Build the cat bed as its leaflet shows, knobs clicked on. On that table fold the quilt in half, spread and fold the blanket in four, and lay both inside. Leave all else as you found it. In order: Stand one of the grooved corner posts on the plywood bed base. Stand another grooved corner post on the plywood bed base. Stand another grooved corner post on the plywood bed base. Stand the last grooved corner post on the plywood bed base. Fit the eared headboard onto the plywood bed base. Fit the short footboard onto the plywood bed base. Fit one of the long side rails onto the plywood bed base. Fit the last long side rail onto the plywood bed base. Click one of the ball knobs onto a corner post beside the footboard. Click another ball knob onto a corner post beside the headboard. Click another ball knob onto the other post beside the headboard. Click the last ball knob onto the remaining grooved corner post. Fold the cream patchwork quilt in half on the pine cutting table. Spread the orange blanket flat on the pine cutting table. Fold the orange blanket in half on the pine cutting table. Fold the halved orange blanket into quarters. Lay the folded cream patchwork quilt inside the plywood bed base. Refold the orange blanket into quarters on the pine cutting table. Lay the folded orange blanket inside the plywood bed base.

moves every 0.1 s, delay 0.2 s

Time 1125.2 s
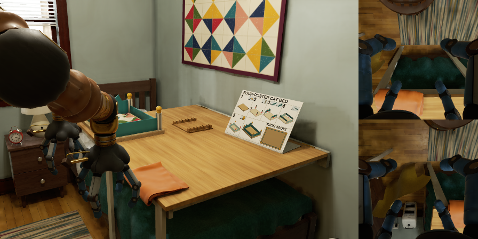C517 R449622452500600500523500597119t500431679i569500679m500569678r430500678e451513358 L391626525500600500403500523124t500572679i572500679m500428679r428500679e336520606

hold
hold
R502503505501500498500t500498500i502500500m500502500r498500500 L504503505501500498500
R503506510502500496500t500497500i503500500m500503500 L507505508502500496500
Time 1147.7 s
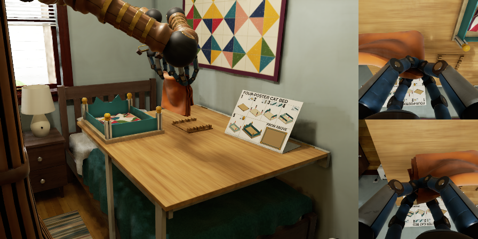C517 R512557601517598510523486596008t500493678i512498678m501521679r485504677e503515494 L485557645517598510404514524007t500508680i512503680m500481678r485499680e390470701

B521517500
B518514499
B514510500
B510507500
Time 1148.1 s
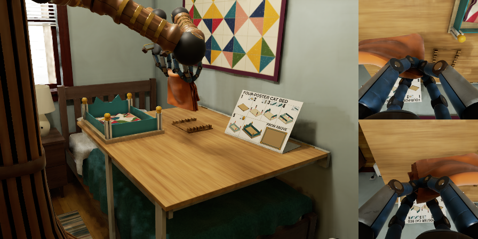C517 R515555612518598511523485596008t500493678i512498678m501521679r485504677e508515505 L488555657518598510404515524007t500508680i512503680m500481678r485499680e395470713

B506504500
B502503500
B500506500
B499512500
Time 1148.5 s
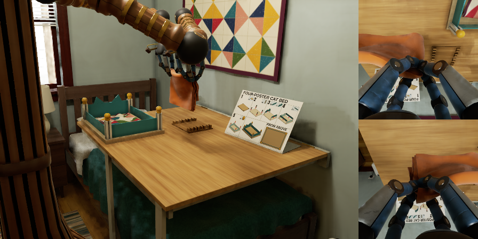C517 R518556618517598510523486596008t500493678i512498678m501521679r485504677e510515509 L491556662517598510404514524007t500508680i512503680m500481678r485499680e397470717

B499519500
B500526500
B501533500
B500538500
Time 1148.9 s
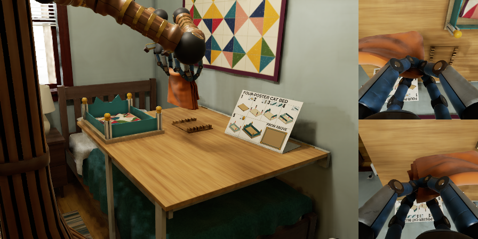C517 R514556621517598511523485596008t500493678i512498678m501521679r485504677e505515516 L488555665517598511404514524007t500508680i512503680m500481678r485499680e392470723

B500543500
B500547501
B500551500
B500555500
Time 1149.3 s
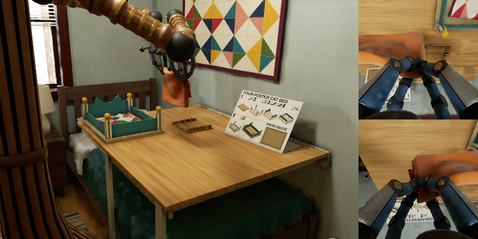C517 R505556638517598510523486596008t500493678i512498678m501521679r484504677e496515532 L478556682517598510404514524007t500508680i512503680m500481678r485499680e383470740

B500559501
B500561501
B500562500
B500563500
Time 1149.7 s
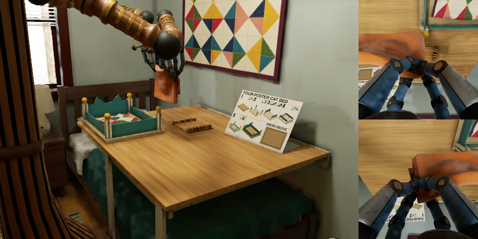C517 R492556659517598511523486596008t500493678i512498678m501521679r484504677e482515554 L465556703517598511404514524007t500508680i512503680m500481678r485499680e369470761

B500563501
B500563501
B500561500
B500559500
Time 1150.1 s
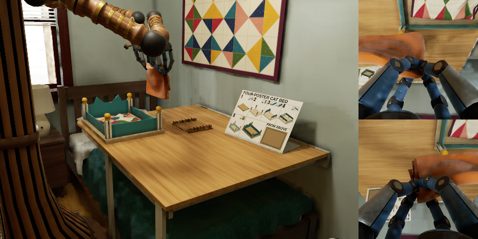C517 R477556684517598510523486596008t500493678i512498678m501521679r484504677e468515578 L450556728517598510404515524007t500508680i512503680m500481678r485499680e354470786

B500557501
B500554501
B500549500
B500545500
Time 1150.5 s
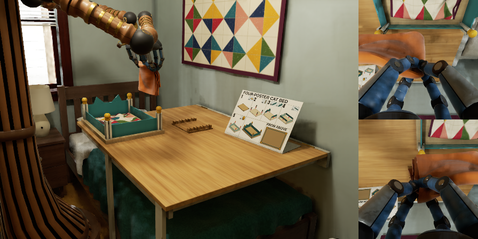C517 R463556706517598510522486596008t500493678i512498678m501521679r484504677e454515600 L436556750517598510404515524007t500508680i512503680m500481678r485499680e340470807

B500540500
B500534500
B500528500
B500523500
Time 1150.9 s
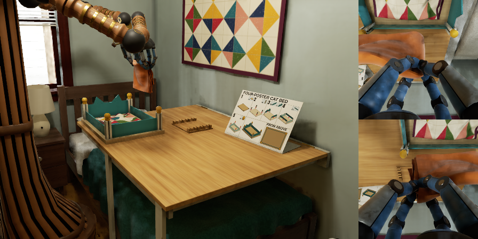C517 R453556723518598510523486596008t500493678i512498678m501521679r484504677e445515615 L426556767518598510404515524007t500508680i512503680m500481678r485499680e331470823

B500516500
B500509500
hold
hold
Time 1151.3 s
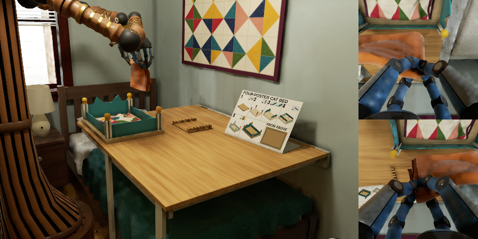C517 R448556730518598510523486596008t500493678i512498678m501521679r485504677e441515622 L421556775518598510404515524007t500508680i512503680m500481678r485499680e327470829

hold
hold
hold
hold
